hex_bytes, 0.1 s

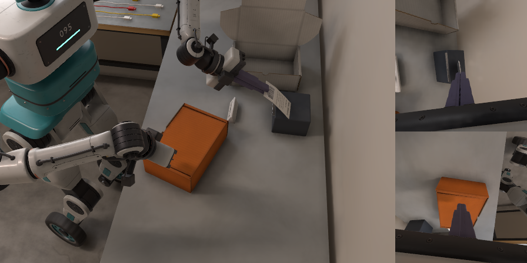R -84 910 640, 24 87 44, -88 -1 48, 0. L 199 885 869, 84 54 0, 54 -84 -2, 0. Base. Camera 1040, 0 78 62, 100 0 0

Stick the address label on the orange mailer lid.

800800800800800800FFF76D7CC76F82F6DF8FAFFF800800800
